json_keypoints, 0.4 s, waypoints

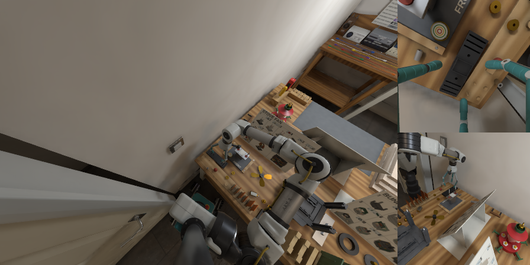R 427 73 101, -11 2 -99, -96 24 11, 87, tips 0 -50 199, 43 25 199, -44 25 200. Base. Camera 85 30 1024, 39 26 -88, 54 -84 0
{"arm": {"points": [440.1, 71.3, 220.3, 478.4, 60.3, 95.0, 374.8, 86.2, 107.1], "thumb": [0.0, -50.0, 199.4], "index": [43.3, 25.2, 199.4], "middle": [-43.6, 25.1, 199.5]}, "base": [0.0, 0.0, 0.000]}

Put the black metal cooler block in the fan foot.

{"arm": {"points": [423.9, 81.9, 138.1, 461.9, 73.4, 12.4, 357.0, 95.4, 25.6], "thumb": [0.0, -50.3, 199.4], "index": [43.6, 25.5, 199.4], "middle": [-43.8, 25.3, 199.6]}, "base": [0.0, 0.1, 0.000]}
